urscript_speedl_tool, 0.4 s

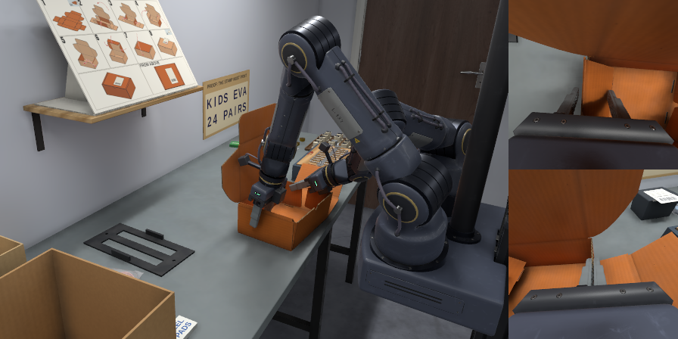R 145 541 1237, -74 50 45, 52 0 85, 2. L 36 553 1048, -18 97 17, 55 -5 84, 54. Base. Camera 613, 1 37 93, 100 -3 0

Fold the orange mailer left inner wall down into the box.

speedl(in_tool([0.000, 0.000, 0.000, 0.00, 0.00, 0.00]), a=5) # right
rq_move(255) # right
speedl(in_tool([-0.010, -0.023, 0.043, 0.10, 0.01, 0.00]), a=5) # left
rq_move(221) # left
set_base([0.000, 0.000, 0.000])
